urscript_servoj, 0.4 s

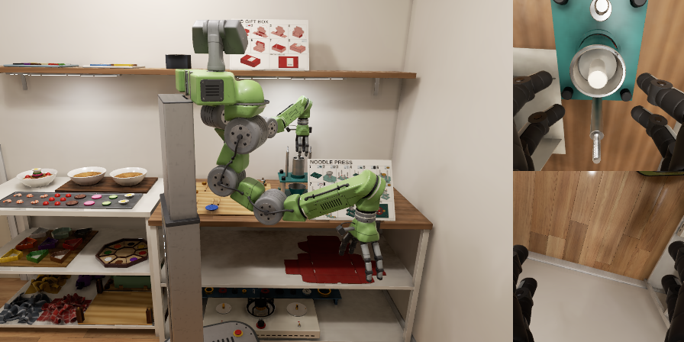R joints 37 -24 75 66 109 161 -19, 379 -423 926, 0 0 -100, 0 100 0, 126, tips 18 -74 147, 18 74 147, -18 74 147, -18 -74 147. L joints 28 42 49 21 123 145 -12, 596 467 1044, 1 0 -100, 29 96 0, 78, tips 18 43 147, 18 -51 146, -18 -42 147, -18 43 147. Torso joints 716. Base. Camera -232 -1230 1522, 30 90 -30, 95 -32 1
servoj([0.6513, -0.4169, 1.3041, 1.1602, 1.8942, 2.8106, -0.3285]) # right
rq_move(0) # right
set_thumb([0.018, -0.074, 0.147]) # right
set_index([0.018, 0.074, 0.147]) # right
set_middle([-0.018, 0.074, 0.147]) # right
set_ring([-0.018, -0.074, 0.147]) # right
servoj([0.4843, 0.7338, 0.8532, 0.3673, 2.1425, 2.5258, -0.2137]) # left
rq_move(96) # left
set_thumb([0.018, 0.043, 0.147]) # left
set_index([0.018, -0.051, 0.146]) # left
set_middle([-0.018, -0.042, 0.147]) # left
set_ring([-0.018, 0.043, 0.147]) # left
set_torso([0.716])
set_base([0.000, 0.000, 0.0000])

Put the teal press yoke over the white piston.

servoj([0.5749, 0.4730, 1.2087, 0.3284, 2.0354, 2.6595, -0.3688]) # left
rq_move(112) # left
set_index([0.018, -0.044, 0.147]) # left
set_base([0.000, 0.000, 0.0002])
